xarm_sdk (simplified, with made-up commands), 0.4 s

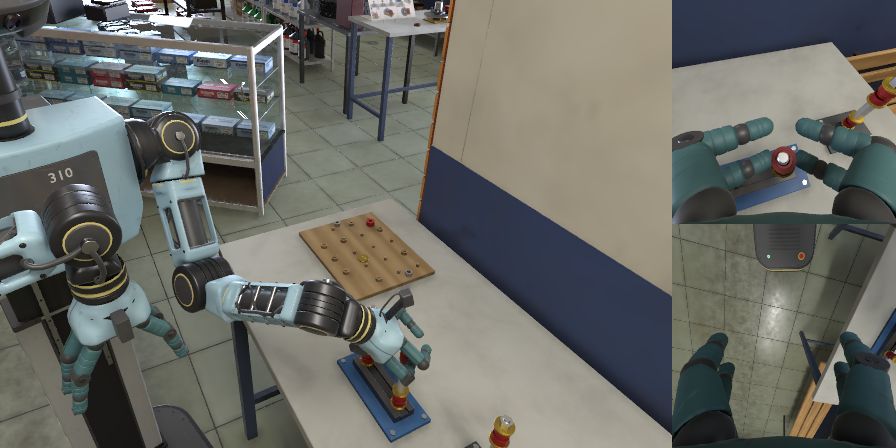R 412 -9 292, 0 0 -100, 0 100 0, 112, tips 19 -66 131, 19 66 131, -19 66 131, -19 -66 131. L 588 397 170, 39 70 -60, 87 -49 0, 18, tips 19 17 109, 19 -17 109, -19 -17 109, -19 17 109. Base. Camera 883 -94 802, -60 57 -57, 67 74 3
right.set_servo_cartesian([411.9, -9.0, 292.1, -180.0, -0.1, 180.0])
right.set_gripper_position(850)
right.move_thumb(18.6, -65.8, 131.2)
right.move_index(18.6, 65.7, 131.2)
right.move_middle(-18.6, 65.7, 131.2)
right.move_ring(-18.6, -65.7, 131.2)
left.set_servo_cartesian([587.6, 396.7, 169.5, -179.6, -53.2, 60.1])
left.set_gripper_position(138)
left.move_thumb(18.6, 17.4, 109.0)
left.move_index(18.6, -16.9, 109.1)
left.move_middle(-18.6, -17.5, 109.3)
left.move_ring(-18.6, 17.4, 109.4)
base.move(0.0, 0.0, 0.0)

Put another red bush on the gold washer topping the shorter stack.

right.set_servo_cartesian([412.1, -9.0, 292.0, -179.9, -0.1, 180.0])
left.set_servo_cartesian([587.7, 396.9, 146.6, -179.7, -53.2, 60.2])
left.set_gripper_position(240)
left.move_thumb(18.6, 24.4, 109.0)
left.move_index(18.6, -24.9, 109.1)
left.move_middle(-18.6, -17.5, 105.3)
left.move_ring(-18.6, 17.3, 105.2)
base.move(0.1, 0.1, 0.0)
